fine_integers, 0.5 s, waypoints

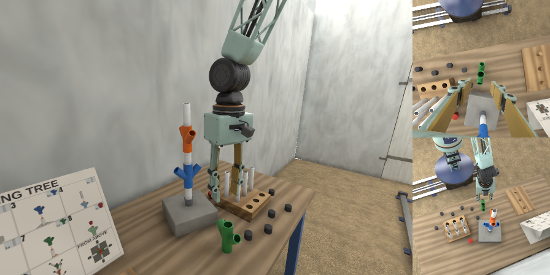R 812 57 219, 0 0 -100, 32 95 0, 61. Camera 511 494 534, 63 -73 -27, -75 -66 1
81162,5675,21902,5051,31004,27,6052

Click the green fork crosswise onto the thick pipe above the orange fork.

79650,5866,13211,4909,31020,1,6051
